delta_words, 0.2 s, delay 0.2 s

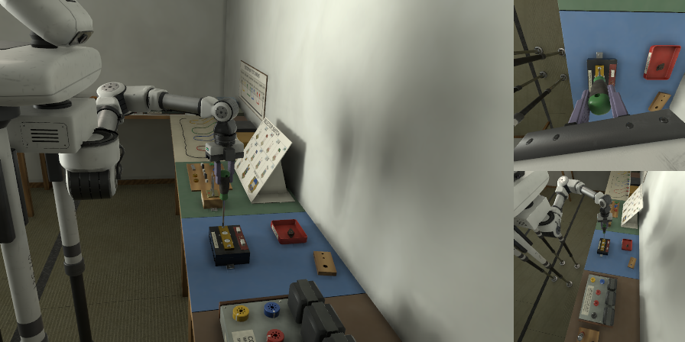R -72 480 1126, 2 100 -1, 89 -1 45, 31. Base. Camera 709, 2 37 93, 100 -7 0

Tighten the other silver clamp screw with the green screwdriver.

R down 7 near 1 cw 16 close 9
